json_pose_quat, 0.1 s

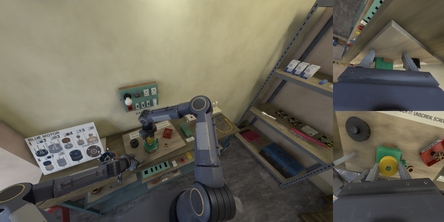R 512 -98 818, 0 0 -100, 32 -95 0, 50. L 453 12 737, 42 -53 -74, 78 62 0, 76. Base. Camera 49 -32 1498, 68 -29 -67, -39 -92 0
{"right": {"position": [0.512, -0.098, 0.818], "rotation": [0.002, -0.987, -0.163, -0.002], "gripper": 0.050}, "left": {"position": [0.453, 0.012, 0.737], "rotation": [0.327, 0.405, 0.839, -0.158], "gripper": 0.076}, "base": [0.000, 0.000, 0.000]}

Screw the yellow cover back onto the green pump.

{"right": {"position": [0.506, -0.098, 0.808], "rotation": [0.002, -0.985, -0.171, -0.001], "gripper": 0.040}, "left": {"position": [0.453, 0.012, 0.729], "rotation": [0.321, 0.407, 0.841, -0.154]}}
